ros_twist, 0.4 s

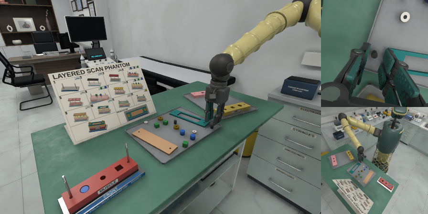R 548 -269 59, 1 0 -100, 97 -25 1, 26. Camera 404 385 431, 48 -75 -44, -85 -53 -2

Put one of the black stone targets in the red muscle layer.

twist: {linear: {x: 0.000, y: -0.002, z: -0.008}, angular: {x: 0.00, y: 0.00, z: 0.00}}
gripper: {position: 0.026}
